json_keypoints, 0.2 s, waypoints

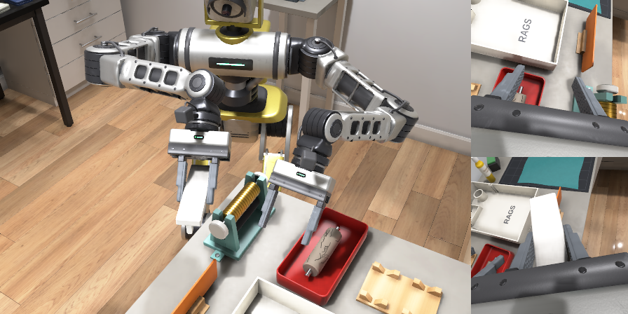R 618 14 994, 76 2 -64, 3 -100 0, 43. L 619 180 931, 66 -26 -71, -37 -93 0, 77. Base. Camera 1228 188 1599, -77 -12 -63, -15 99 -2
{"right": {"points": [525.9, 11.3, 1070.9, 616.7, 45.7, 993.5, 618.7, -17.7, 993.6]}, "left": {"points": [540.5, 211.7, 1015.8, 601.5, 135.2, 931.0, 637.2, 225.7, 930.9]}, "base": [0.0, 0.0, 0.000]}

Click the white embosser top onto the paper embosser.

{"right": {"points": [489.1, 49.0, 1054.4, 583.4, 63.2, 977.0, 576.9, 11.4, 977.1]}, "left": {"points": [569.2, 236.1, 1011.4, 630.8, 159.9, 926.7, 666.1, 250.7, 926.7]}}
